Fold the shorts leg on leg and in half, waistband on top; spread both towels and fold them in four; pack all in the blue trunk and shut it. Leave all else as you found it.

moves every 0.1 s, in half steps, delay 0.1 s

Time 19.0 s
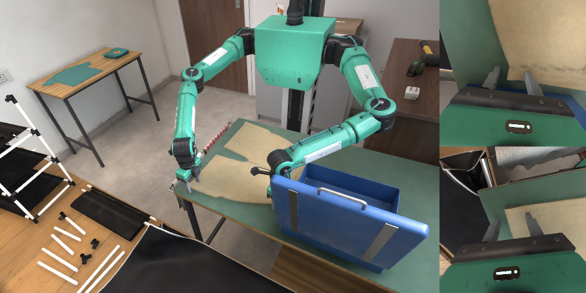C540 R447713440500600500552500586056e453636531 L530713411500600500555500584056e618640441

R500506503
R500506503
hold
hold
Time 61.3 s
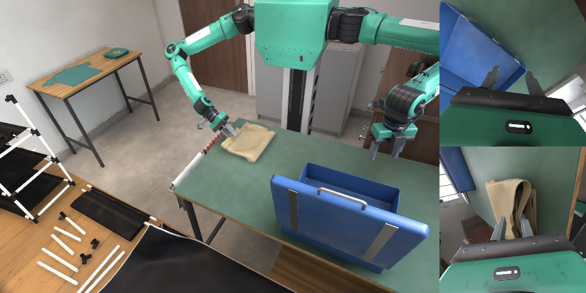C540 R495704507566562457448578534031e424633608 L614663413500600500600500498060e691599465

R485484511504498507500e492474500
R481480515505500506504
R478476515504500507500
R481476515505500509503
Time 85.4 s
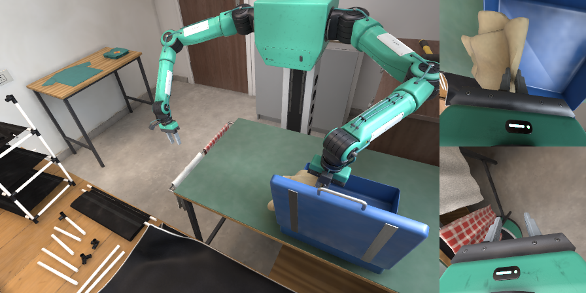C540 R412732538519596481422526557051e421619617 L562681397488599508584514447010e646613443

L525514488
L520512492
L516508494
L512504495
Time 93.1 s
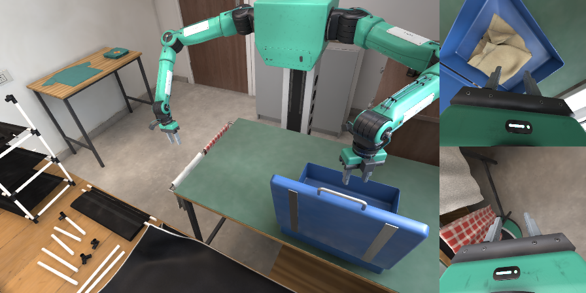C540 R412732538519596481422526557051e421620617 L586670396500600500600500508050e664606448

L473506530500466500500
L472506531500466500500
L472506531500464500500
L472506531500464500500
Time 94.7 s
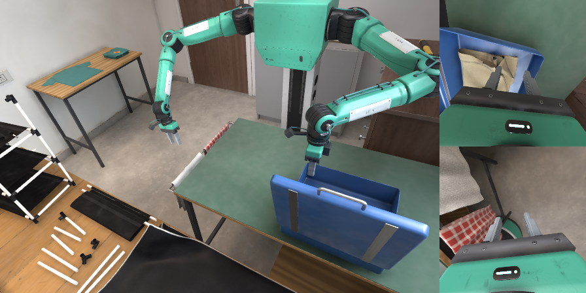C540 R412732538519596481422526557051e421620617 L560678420500600500544500590050e651611444

L491502511500486500500
L497500506
hold
hold
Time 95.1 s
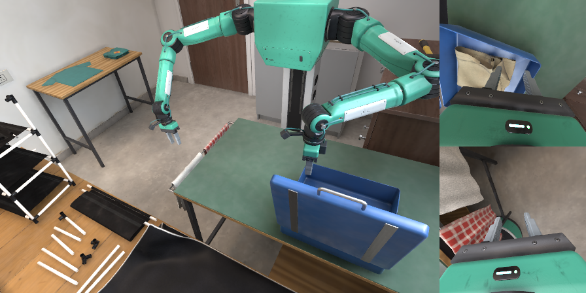C540 R412732538519596481422526557051e421620617 L558678422500600500536500593050e649612444

L509498495500496503497
L516500485499490501489
L525502477500484500500e510494502
L531504472500480500490
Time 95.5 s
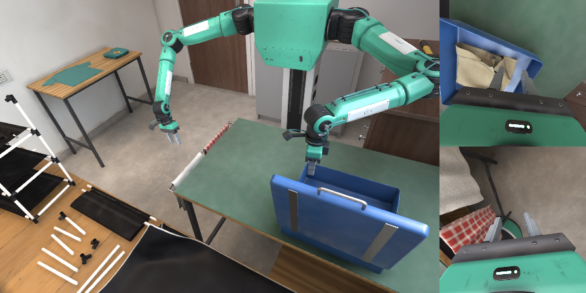C540 R412732538519596481422526557051e421620617 L560679420500600499532501595039e650612444

L534508466500476500500
L537514466500474500490
L536516468500474500500
L534520469500474500491
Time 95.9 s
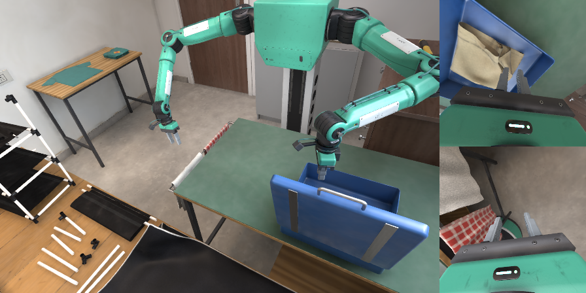C540 R412732538519596481422526557051e421620617 L567681412500600500514500599019e654612445

L531524472499472501500
L528526474499472501490
L527528479500474500500
L524534481500474500500
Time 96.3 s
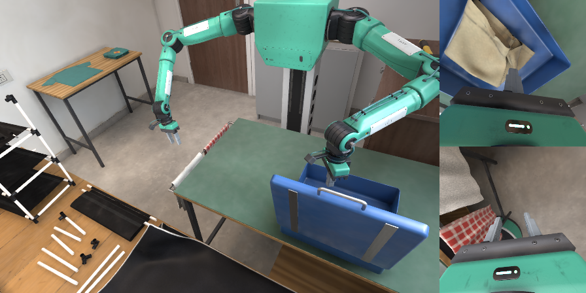C540 R412732538518596481422526557051e421620617 L573686406499600500494500600000e657614447

L521550484500478500500
L519562485500482500500e490520501
L513568494500488500500
L506562497499492501500
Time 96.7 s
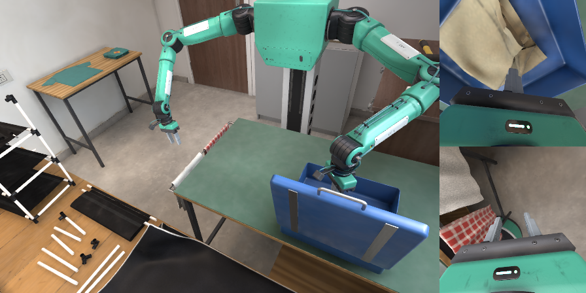C540 R412732538518596481422526557051e421619617 L577698402500600501478499598000e656618447

L504550502
L503532500
L501514501
hold
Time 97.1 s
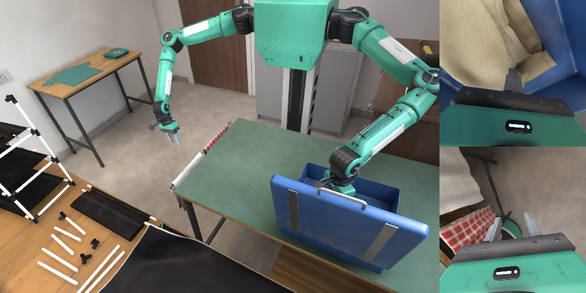C540 R412732538518596481422526557051e421619617 L578708402499600500476500597000e655623448

hold
hold
L500500506
L499500511
L498500518499500499500
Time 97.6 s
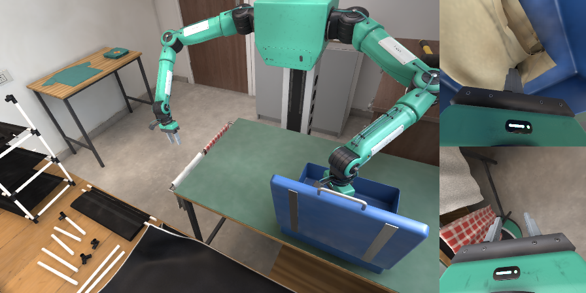C540 R412732538519596481422526557051e421619617 L577708403499600500476500597000e655623448

L496500522
L496500525
L496502528
L494502529501500499500
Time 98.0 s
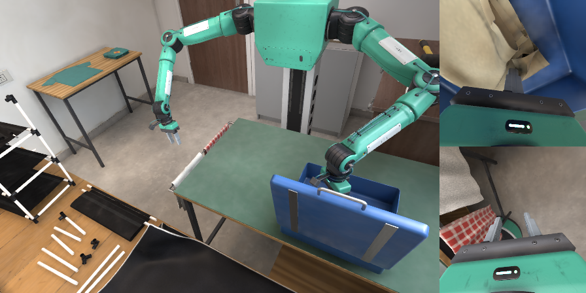C540 R412732538519596481422526557051e421619617 L576709408500600499476501597000e656623448

L494500529
L494500529
L496500528
L496500528
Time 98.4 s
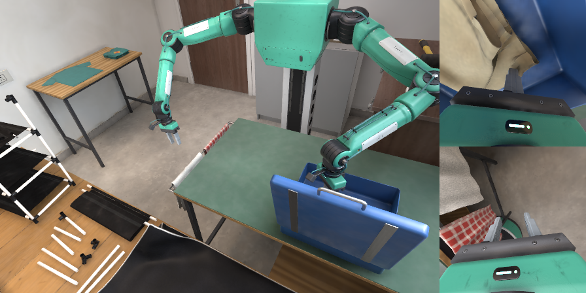C540 R412732538519596481422526557051e421619617 L575709414500600500476500597000e656624449

L496500528e499496499
L494500529
L496498528
L497500530
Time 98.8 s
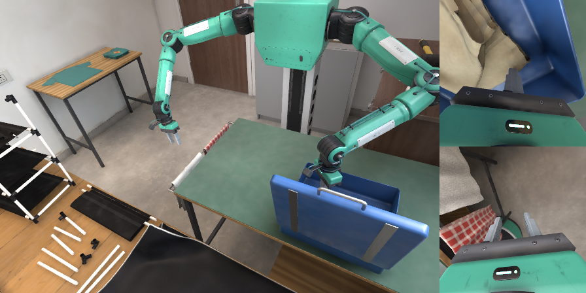C540 R412732538519596481422526557051e421619617 L574709420500600500476500597000e657623449

L497500527
L498500518
L498498513
hold
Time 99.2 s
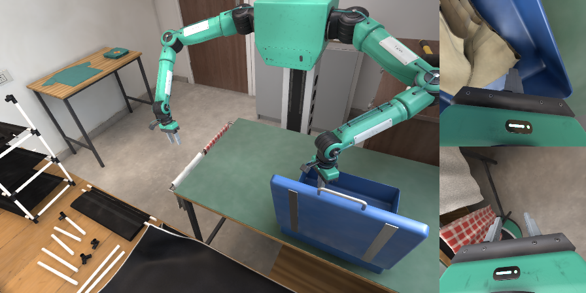C540 R412732538519596481422526557051e421619617 L573710424500600500476500597000e658623449

hold
hold
L501484501
L501468501500498500500
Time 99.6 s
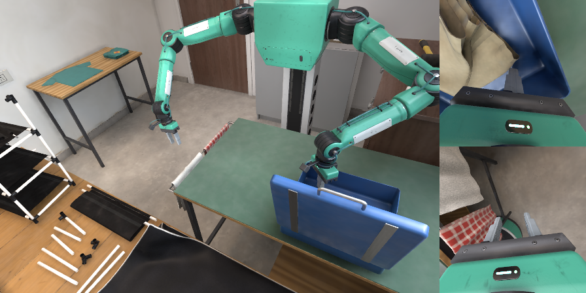C540 R412732538519596481422526557051e421619617 L573709425501600500476500597000e658623449

L501448501499494501500
L501436501500494500510
L500428500500494500507
L499428501500492500505e507470496
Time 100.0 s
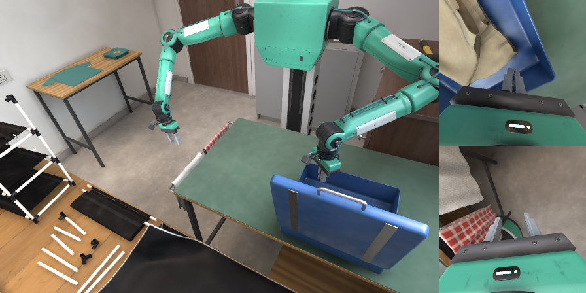C540 R412732538519596481422526557051e421619617 L573698425500600500473500596006e660620449

L499440501500488500500
L494452500500484500506
L479462498500478500500
L462468497500474500505
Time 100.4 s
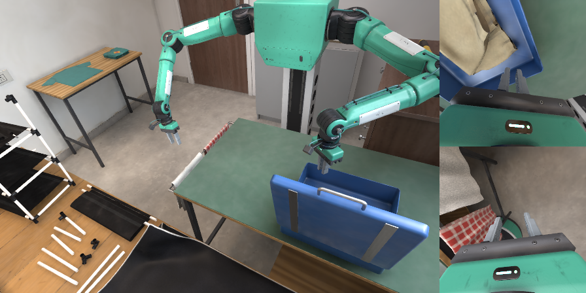C540 R412732538519596481422526557051e421620617 L571686425500600499463501593014e661615448

L448472496500474500500
L439478496500472500506
L438484497500472500500
L438488500499472501505
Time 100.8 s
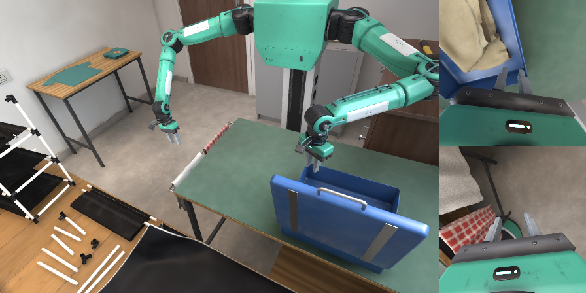C540 R412732538519596481422526557051e421620617 L560681424500600500445500583025e652615445

L442494501499472501500e440502487
L443498503499472501505e441500489
L446500506500474500500
L447502507500474500504
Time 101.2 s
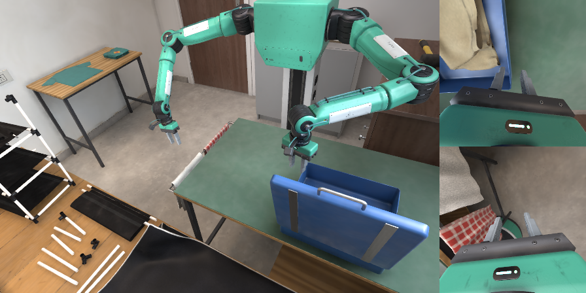C540 R412732538519596481422526557051e421620617 L547680424500600500429500570035e640615443

L451502509499476501500
L460504509499480501500
L471502507500486500500
L480502505500490500500
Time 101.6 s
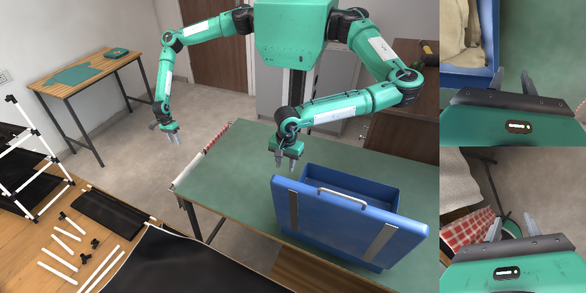C540 R412732538519596481422526557051e421620617 L537681426500600500418500558039e630617442

L490500504
hold
hold
hold
hold
